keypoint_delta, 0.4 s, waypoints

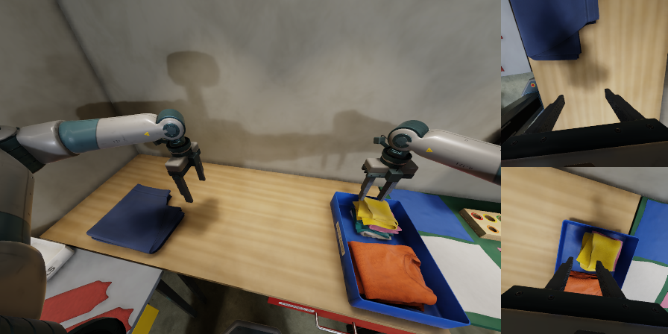R 452 493 401, 8 100 -1, 99 -8 -13, 55. L -207 473 427, 5 100 -1, 20 0 98, 100. Base. Camera 675, 0 65 76, 100 0 0

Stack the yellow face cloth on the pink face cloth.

R532539483496501501506500499 L500500500 B500500500
